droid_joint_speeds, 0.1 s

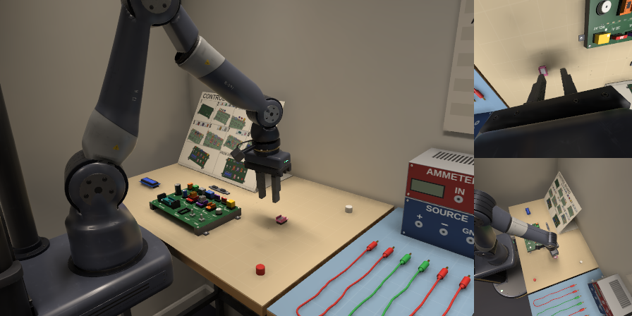R joints 19 29 101 3 46 153, 442 -123 926, 7 2 -100, -11 99 1, 32. Torso joints 501. Base. Camera -193 -690 1315, 65 69 -32, 72 -69 -4

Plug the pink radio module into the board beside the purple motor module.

[0.12, 0.31, -0.12, -0.02, -0.21, 0.19, 0.71, 0.001, 0.000, 0.000, 0.00]
